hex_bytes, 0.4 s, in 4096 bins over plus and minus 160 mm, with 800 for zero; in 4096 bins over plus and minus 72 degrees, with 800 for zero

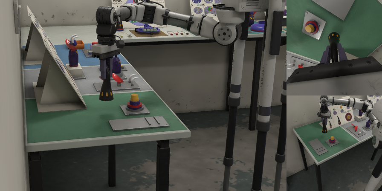R -135 495 1753, -1 100 0, -57 -1 -82, 23. Base. Camera 1455, 0 31 95, 100 -1 0

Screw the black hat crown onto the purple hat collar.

A834C47238047FE54DFF5800800800
